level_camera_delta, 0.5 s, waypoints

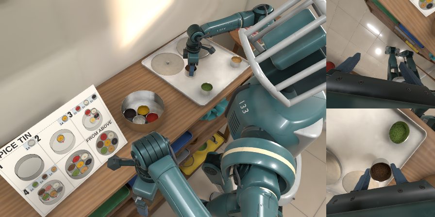R 141 912 958, 0 100 0, -2 0 -100, 56. L -24 674 257, 0 100 0, 36 0 93, 110. Base. Camera 1006, 0 79 61, 100 0 0

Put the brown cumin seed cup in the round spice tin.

R431461417500476500492 L500500500 B500500500
